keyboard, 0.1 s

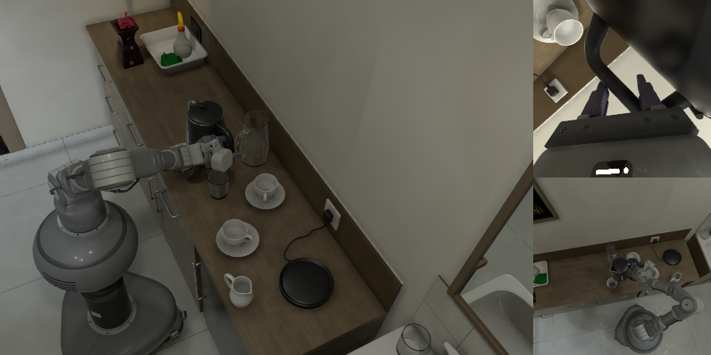R -44 1252 1209, 70 37 61, -40 -50 77, 51. Camera 1530, 4 76 65, 100 -6 0

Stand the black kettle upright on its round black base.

> d9 r1 s22 e3 x6
